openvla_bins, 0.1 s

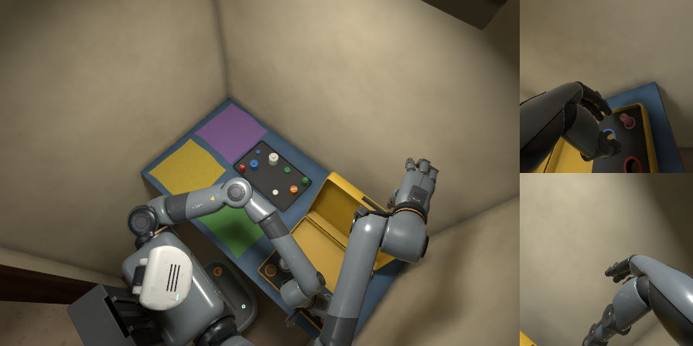R 353 28 754, 24 0 97, 46 -88 -11, 96, tips 17 -13 122, 29 106 123, 6 107 125, -18 107 121. L 214 480 1056, 8 43 90, -95 -23 19, 44, tips 17 -17 124, 26 -77 125, 6 -77 125, -13 -40 67. Camera 1261, 0 -42 -91

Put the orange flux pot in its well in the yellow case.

128 128 128 128 128 128 255 128 128 128 128 128 128 128 128 128 128 128 128 121 116 133 128 125 124 118 128 128 128 128 128 128 128 128 128 128 128 128
